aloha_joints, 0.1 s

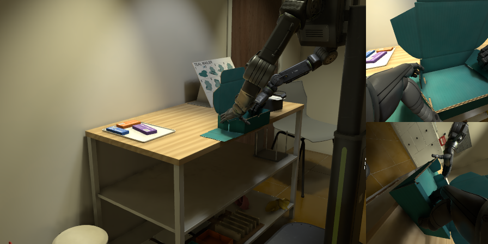R joints 21 40 -66 90 -117 24 117, 410 -101 843, 37 3 -93, 3 100 4, 30, tips 12 20 104, 17 61 105, 3 63 105, -11 59 102, -23 61 92. L joints 8 46 -62 96 -19 -19 110, 386 124 853, 5 -58 -81, -100 -7 -2, 81, tips 13 25 94, 21 -103 95, 2 -105 96, -10 -102 95, -24 -99 76. Torso joints 917. Base. Camera -521 1587 1339, 62 -73 -27, -76 -64 -1
[0.140, 0.799, -1.080, 1.683, -0.326, -0.326, 1.919, 1.00, 0.013, 0.025, 0.094, 0.021, -0.103, 0.095, 0.002, -0.105, 0.096, -0.010, -0.102, 0.095, -0.024, -0.099, 0.076, 0.374, 0.700, -1.156, 1.564, -2.051, 0.427, 2.036, 0.37, 0.012, 0.020, 0.104, 0.017, 0.061, 0.105, 0.003, 0.063, 0.105, -0.011, 0.059, 0.102, -0.023, 0.061, 0.092, 0.917, 0.000, 0.000, 0.000]

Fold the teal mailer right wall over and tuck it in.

[0.149, 0.800, -1.090, 1.679, -0.314, -0.325, 1.917, 1.00, 0.013, 0.026, 0.094, 0.017, -0.106, 0.094, 0.004, -0.106, 0.095, -0.010, -0.105, 0.093, -0.025, -0.101, 0.075, 0.250, 0.675, -1.059, 1.584, -2.354, 0.354, 2.125, 0.14, 0.014, 0.026, 0.103, 0.017, 0.057, 0.105, 0.003, 0.061, 0.105, -0.011, 0.058, 0.102, -0.023, 0.059, 0.092, 0.917, 0.000, 0.000, 0.000]
